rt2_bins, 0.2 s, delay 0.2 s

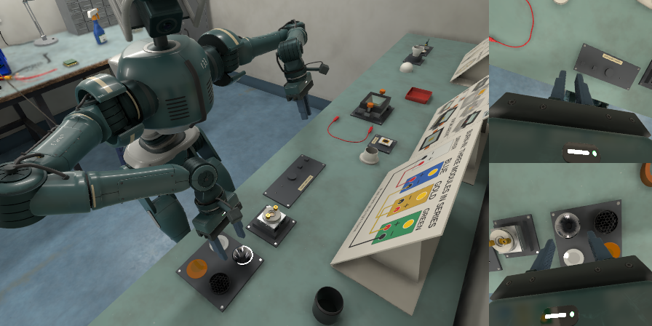R 431 -210 67, 33 2 -95, 6 -100 0, 62. L 353 273 159, 34 5 -94, 14 -99 0, 18. Base. Camera 714 -489 671, -48 58 -66, 79 62 -3

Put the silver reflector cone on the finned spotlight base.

0 133 129 127 128 128 128 111 128 128 128 128 128 128 212 128 128 128
